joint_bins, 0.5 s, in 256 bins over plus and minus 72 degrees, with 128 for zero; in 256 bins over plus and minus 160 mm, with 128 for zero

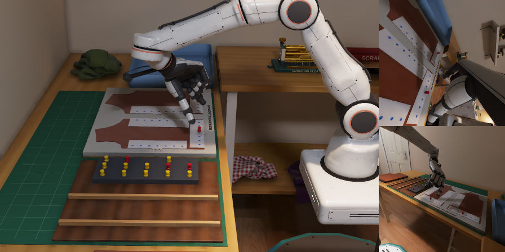R joints 5 28 84 -76 125 49, 517 -156 105, -48 13 -87, -25 -97 0, 86, tips 22 -7 177, 21 138 178, 9 62 105, -14 57 94, -30 55 85. Torso joints 347. Base. Camera 547 1293 785, -1 -89 -46, -100 0 1

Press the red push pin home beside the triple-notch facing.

127 124 133 132 121 134 148 127 120 128 128 113 128 128 128 128 128 128 128 128 128 128 128 128 128 128
